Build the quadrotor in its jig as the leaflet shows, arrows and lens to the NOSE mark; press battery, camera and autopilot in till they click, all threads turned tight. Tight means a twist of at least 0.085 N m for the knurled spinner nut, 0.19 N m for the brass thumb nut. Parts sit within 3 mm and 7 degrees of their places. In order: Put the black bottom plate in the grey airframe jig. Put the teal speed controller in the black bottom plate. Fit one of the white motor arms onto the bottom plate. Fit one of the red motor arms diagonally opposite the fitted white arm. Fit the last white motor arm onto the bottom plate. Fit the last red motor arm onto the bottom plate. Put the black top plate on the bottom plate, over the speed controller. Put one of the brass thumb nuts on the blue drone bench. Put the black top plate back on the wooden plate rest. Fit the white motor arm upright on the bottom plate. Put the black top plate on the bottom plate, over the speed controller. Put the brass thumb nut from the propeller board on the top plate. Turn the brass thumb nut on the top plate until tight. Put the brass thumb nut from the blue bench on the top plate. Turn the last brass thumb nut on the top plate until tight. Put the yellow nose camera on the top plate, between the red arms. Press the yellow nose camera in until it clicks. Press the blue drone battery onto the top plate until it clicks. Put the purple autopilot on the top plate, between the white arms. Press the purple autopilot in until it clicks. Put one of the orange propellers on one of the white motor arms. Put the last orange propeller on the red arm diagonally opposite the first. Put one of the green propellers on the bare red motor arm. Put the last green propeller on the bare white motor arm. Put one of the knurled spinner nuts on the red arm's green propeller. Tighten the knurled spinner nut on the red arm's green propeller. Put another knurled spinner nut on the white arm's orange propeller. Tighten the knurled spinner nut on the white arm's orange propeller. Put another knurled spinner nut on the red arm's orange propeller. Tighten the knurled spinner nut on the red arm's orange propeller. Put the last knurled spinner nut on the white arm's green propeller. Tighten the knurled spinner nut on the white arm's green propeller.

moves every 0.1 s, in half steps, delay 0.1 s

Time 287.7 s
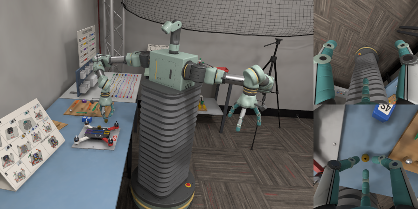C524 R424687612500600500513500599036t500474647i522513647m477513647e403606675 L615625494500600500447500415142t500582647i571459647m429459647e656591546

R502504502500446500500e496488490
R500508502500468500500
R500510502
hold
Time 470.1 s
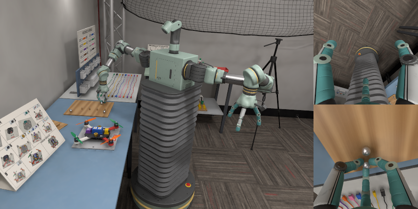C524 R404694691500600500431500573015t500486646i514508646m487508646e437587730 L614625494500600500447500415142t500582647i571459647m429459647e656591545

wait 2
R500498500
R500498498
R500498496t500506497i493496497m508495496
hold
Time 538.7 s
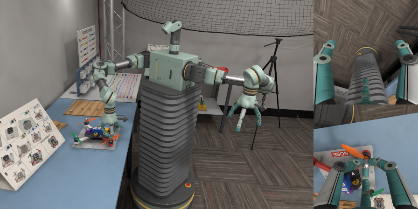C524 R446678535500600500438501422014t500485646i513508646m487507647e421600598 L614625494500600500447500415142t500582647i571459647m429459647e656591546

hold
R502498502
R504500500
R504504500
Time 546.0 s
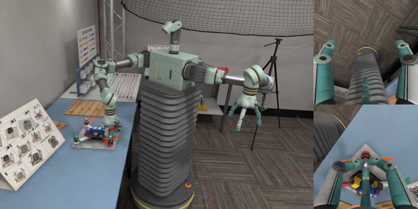C524 R446680534499600500400499499014t500485646i513507646m487507646e422597596 L615625494500600500447500415142t500582647i571459647m429459647e656591546

R500498502500668500500
R500498502500668500500
R500498502500668500500e500538506
R500498502500668500500
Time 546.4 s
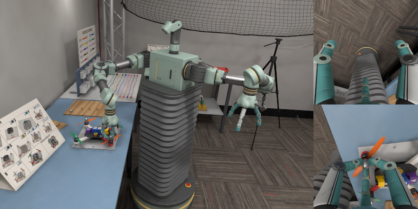C524 R446680534500600501437499577014t500485646i513507646m487508646e421601597 L615625494500600500447500415142t500582647i571459647m429459647e656591546

R500498502500668502500
R500498502500668502500
R500498502500668502500
R498498502500668500500
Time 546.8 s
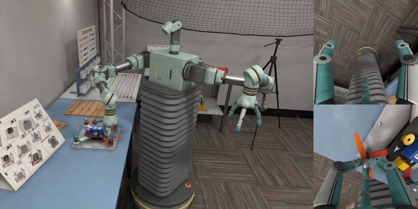C524 R446680534500600501510499600014t500485646i513507646m487508646e421606598 L615625494500600500447500415142t500582647i571459647m429459647e656591546

R498498504500668500500
R498498504500668500500
R498498504500668500500
R500498504500668500500
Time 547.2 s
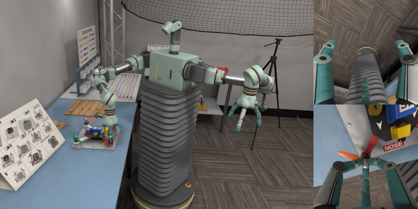C524 R446680534501600501584499554014t500485646i513507646m487508646e421611599 L615625494500600500447500415142t500582647i571459647m429459647e656591546

R500498504500668500500t500507497i488495494m509493495e510548508
R500498504500668500500t500504498i493497496m506496497
R500498504500668500500t500501500i499499500m501500500
R500498504500632502500t500499500i501500500m499501500
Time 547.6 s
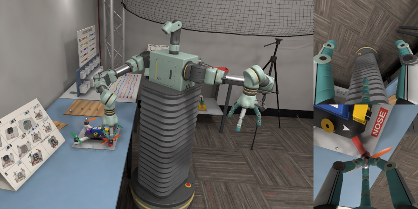C524 R446680534501600500591499458015t500484646i514508647m486508646e423620601 L615625494500600500447500415142t500582647i571459647m429459647e656591546

R500498504500540500500t500497500i502501500m498501500e502496494
R500498502500444500500t500496500i503502500m497501500
R500496502500372500500t500495500i505504500m495503500
R500496502500344500500
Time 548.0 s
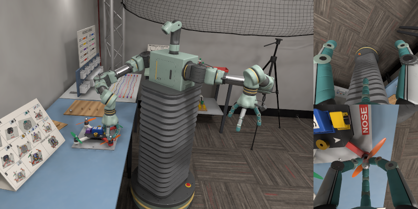C524 R446681534501600500591499458023t500480646i517509647m483510647e422618601 L615625494500600500447500415142t500582647i571459647m429459647e656591546

R500496502500334500500m497502500
R500496502500334500500t500499501
R500496502500332500500t500499501
R500496504500332500500
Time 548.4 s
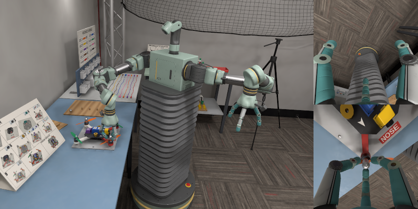C524 R446680534500600501590500543029t500478647i520511647m480512647e421611599 L615625494500600500447500415142t500582647i571459647m429459647e656591546

R500498504500332500500
R500498504500332498500
R500496502500332498500
R500496502500334498500
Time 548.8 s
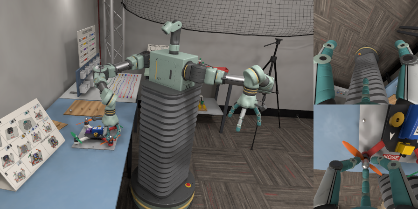C524 R446681534500600501533499594030t500477647i520511647m480512647e421606598 L615625494500600500447500415142t500582647i571459647m429459647e656591546

R500496502498334500500
R500496502498334500500e504478490
R500498504500336500500
R500498504500336500500e504488494
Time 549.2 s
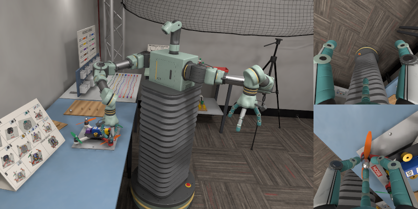C524 R446680534499600500438499579030t500477647i520512647m480512647e421600597 L615625494500600500447500415142t500582647i571459647m429459647e656591546

R500498504500336500500
R500496504500334498500
R500496502500334500500
R500498504500332500500
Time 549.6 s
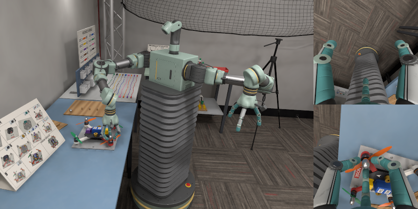C524 R446680534499600500400499503030t500477647i520512647m480512647e422597596 L615625494500600500447500415142t500582647i571459647m429459647e656591546

R500498502500332500500
R500496502500332500500t500506500i495497500m504497500
R500498502500332500500
R500496504500348500500t500506500i495497500m504497500
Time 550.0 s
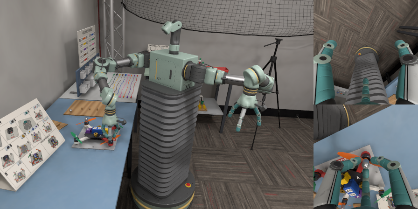C524 R446680534499600500436499423023t500482647i517510647m483510647e423593595 L615625494500600500447500415142t500582647i571459647m429459647e656591546

R500498504500392498500t500506500i495497500m505498500
R500498504500440500500t500501500i495497500m505498500
Ri499499500m505498500
Rt500505498i496497497m504498498
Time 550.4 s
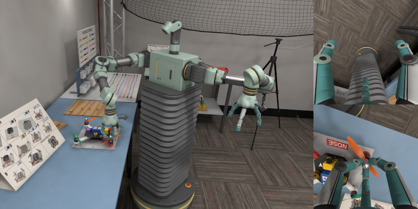C524 R446680534500600499478499403017t500483648i514508648m486508648e423591595 L615625494500600500447500415142t500582647i571459647m429459647e656591546

Rt500509496i492494495m507496495
R500498504500502500500t500512495i487492493m511494493
R500498502500536500500t500514493i484490490m514492491
R500498502500584500500m514491491
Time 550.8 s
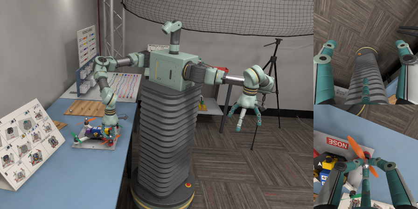C524 R446681534500600500476500403014t500486647i513508647m487508646e423592594 L615625494500600500447500415142t500582647i571459647m429459647e656591546

R498498502500630500500i485489490e498522504
R500498502500654500500
R500498504500664500500i485490491
R500498502498668500500
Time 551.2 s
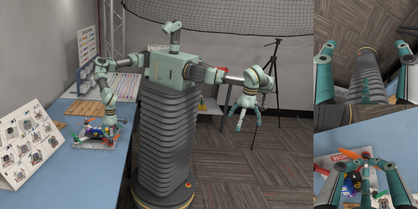C524 R446681534500600500424500435014t500486647i513508646m487508646e422594595 L615625494500600500447500415142t500582647i571459647m429459647e656591546

R500498504498668500500
R500498504500668500500
R500498502500668500500
R500498502500668500500e500534504
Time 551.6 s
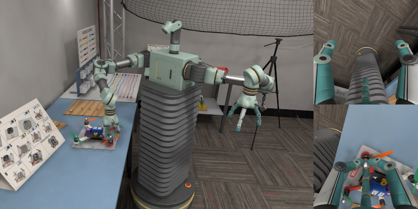C524 R446681534500600500405500530014t500486647i513508646m488508646e422598596 L615625494500600500447500415142t500582647i571459647m429459647e656591546

R500498502500668502500m512490492
R500498504500668500500
R500498504500668500500
R500498502500668500500
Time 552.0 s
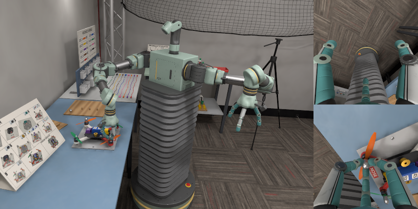C524 R446681534500600500464500593014t500486647i513508646m487508646e421603598 L615625494500600500447500415142t500582647i571459647m429459647e656591546

R500498502500668500500
R500498502500668500500
R500498502500668500500
R500498502500668500500e506542506
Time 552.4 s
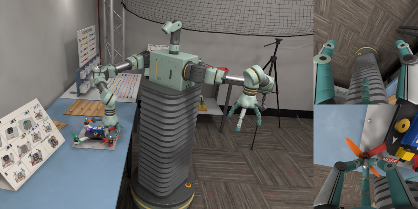C524 R446681534500600500550500586014t500486647i513508646m487508646e421608599 L615625494500600500447500415142t500582647i571459647m429459647e656591546

R500498502500668500500
R500498502500668500500
R500498502500668500500
R500498502500668500500t500512494i487490492m511490493
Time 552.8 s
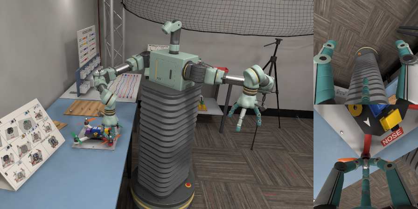C524 R446681534501600500599499515014t500486647i513508646m487508646e422615600 L615625494500600500447500415142t500582647i571459647m429459647e656591546

R500498502500668500500t500505498i494495497m505495497
R500498502500664500500t500499500i500501500m499500500
R500498502500596500500t500498500i501501500m498501500
R500498504500500500500t500498500i502502500m497501500e498490498
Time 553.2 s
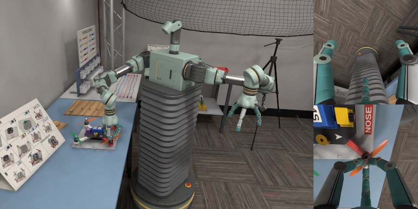C524 R446681534501600500577499436017t500484647i514508647m486509646e423621601 L615625494500600500447500415142t500582647i571459647m429459647e656591546

R500498504500410500500t500497500i503502500m497502500
R500496504500358500500t500493499i505503499m494503500
R500496504500338500500t500495500i504502500m496502501
R498496502500334500500t500497500
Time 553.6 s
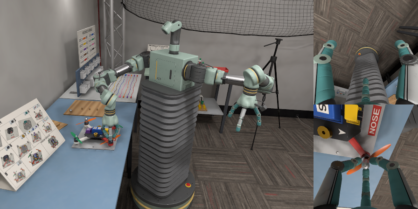C524 R446681534500600500599500487028t500478647i518511646m481511646e422615600 L615625494500600500447500415142t500582647i571459647m429459647e656591546

R500496502500332500500m499500500
R500496502500332500500
R500496504500332500500
R500496504500332498500
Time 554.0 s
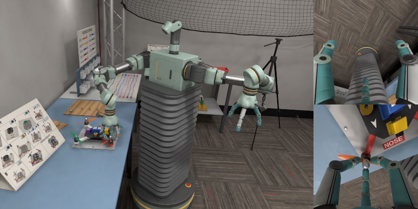C524 R446681534500600501579500561029t500477647i519511647m481511646e421610599 L615625494500600500447500415142t500582647i571459647m429459647e656591546

R500498504500334498500
R500498504500334498500
R500498502500332500500
R500498502500332500500
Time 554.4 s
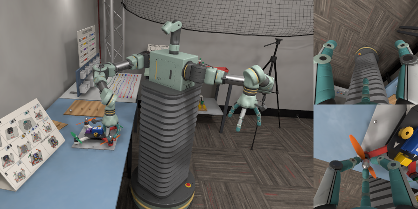C524 R446681534500600501491499600029t500477647i519511647m480511646e421603597 L615625494500600500447500415142t500582647i571459647m429459647e656591546

R500496502498334500500
R500496504498336500500e502486494
R500496504500338500500
R500498504500336500500
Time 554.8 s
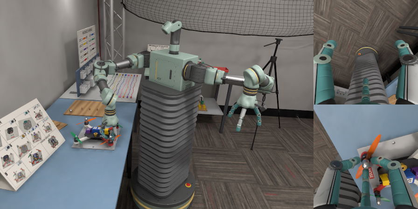C524 R446681534499600500417499556029t500477647i519511647m480511646e421599596 L615625494500600500447500415142t500582647i571459647m429459647e656591546

R498496504500334500500
R500498502500332500500
R500498504500332500500
R502498502500332500500t500502500i499499500
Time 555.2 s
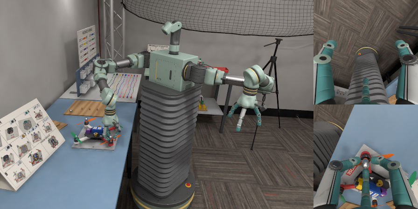C524 R446681534499600500402499482029t500477647i519511647m480511646e422596596 L615625494500600500447500415142t500582647i571459647m429459647e656591546

R500498504500332500500t500506500i495497500m504498500
R500496502500332500500
R500496502500364498500t500506500i495497500
R500498502500412500500t500506500i495497500m504498500
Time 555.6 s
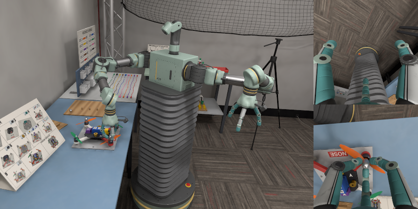C524 R446681534500600499461499408020t500483647i515509647m484510646e423592595 L615625494500600500447500415142t500582647i571459647m429459647e656591546

Rt500504500i495497500
R498498504500486500500t500500499i497498499m504498500
Rt500505497i496497497m503498498
Rt500511495i490494494m509495495
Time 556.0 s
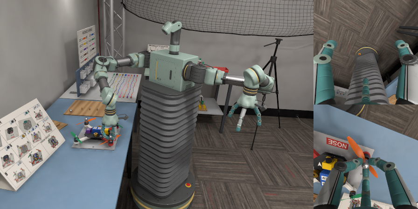C524 R446681534500600499478499402016t500484647i513508647m486508647e423591594 L615625494500600500447500415142t500582647i571459647m429459647e656591546

Rt500515493i484491490m514492491
R498496502500512500500t500515493i483490490m514492492
R498496502500554500500e500514500 Le498500494
R498496502500604500500m514491492
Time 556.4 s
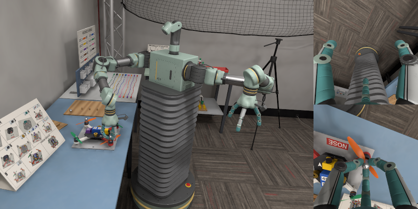C524 R446681534500600500476500403014t500486647i512507646m487508646e423592594 L615625494500600500447500415142t500582647i571459647m429459647e656591546

R498496502500642502500
R498496502500660502500
R498496502500666502500
R498496504498668500500
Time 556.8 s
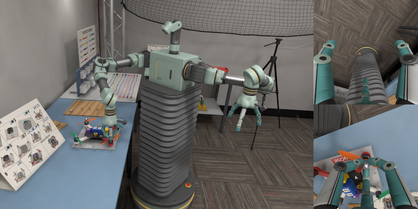C524 R446681534500600500413500452013t500486647i513506646m487509646e422595595 L615625494500600500447500415142t500582647i571459647m429459647e656591546

R500496504498668500500i482493490m513490492
R500496504500668500500
R500496504500668500500
R500496504500668500500e500536504
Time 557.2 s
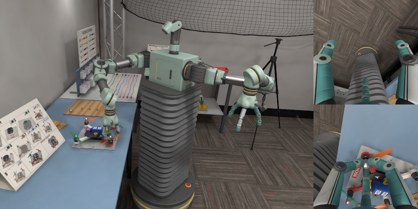C524 R446681534500600500408500538013t500486647i513506646m487509646e422598596 L615625494500600500447500415142t500582647i571459647m429459647e656591546

R500496504500668500500
R500496504500668500500t500513494m513489492
R500496502500668500500
R500498502500662500500
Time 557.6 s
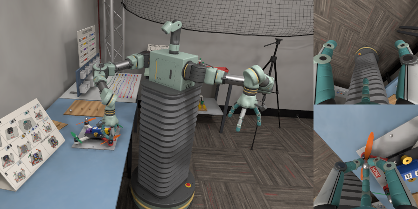C524 R446681534500600500472500596013t500486647i512507646m487509646e421604598 L615625494500600500447500415142t500582647i571459647m429459647e656591546

R502496502500636500500
R502496502500610500500
R502496502500586500500
R502496502500576500500
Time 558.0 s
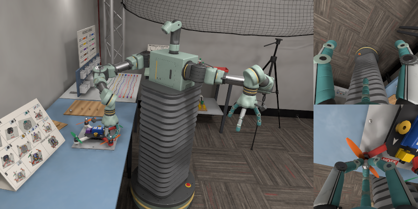C524 R446681534500600500538500593013t500486647i512507646m487509646e421607599 L615625494500600500447500415142t500582647i571459647m429459647e656591546

R502496502500572500500
R500496502500572500500
R500496502500572500500
R500496502500572500500
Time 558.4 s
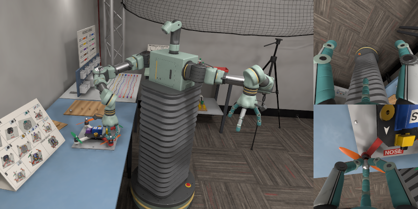C524 R446681534500600500567499575013t500486647i512507646m487509646e421609599 L615625494500600500447500415142t500582647i571459647m429459647e656591546

R500496502500570500500
R500496502500570500500i482493490m513488491
R500496502500570500500
R500496502500572500500
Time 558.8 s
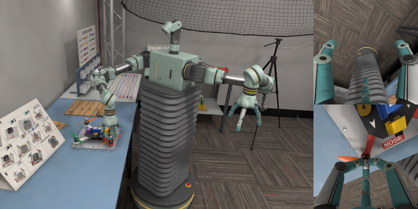C524 R446681534501600501590499544013t500486647i512507647m487509646e421611600 L615625494500600500447500415142t500582647i571459647m429459647e656591546

R500496502500572500500
R500496502500572500500
R500496502500572500500
R500496502500568500500
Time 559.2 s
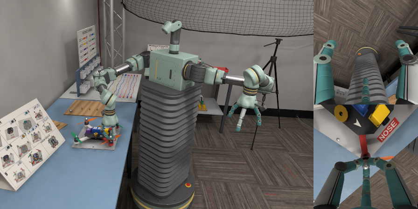C524 R446681534501600501600499503013t500486647i513505646m488510646e422615600 L615625494500600500447500415142t500582647i571459647m429459647e656591546

R500496502500556500500i481496490m511486491
R500496502500542500500i480498490
R500496502500532500500
R500498502500498500500i479499490m510484491
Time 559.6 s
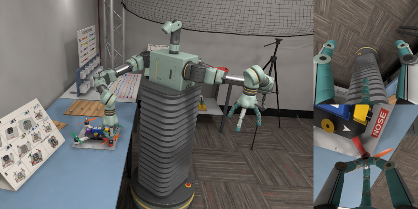C524 R446681534501600501597499476013t500486647i514505646m488510646e422616601 L615625494500600500447500415142t500582647i571459647m429459647e656591546

R500498502500490500500
hold
hold
hold
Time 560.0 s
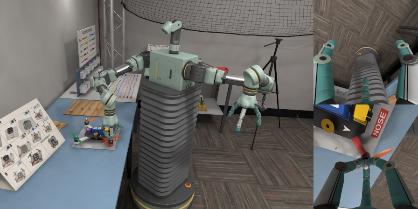C524 R446681535501600501598499481013t500486647i513505646m488510646e422616600 L615625494500600500447500415142t500582647i571459647m429459647e656591546

Rt501511495i482496491m511488492
Rt500505498i492499497m505494497
Rt500499500i500501500m499500500
Rt500498500i501501500m498501500
Rt500497500i502502500m497501500
R500498504t500497500i502502500m496501500
Rt500494499i504504499m495502500
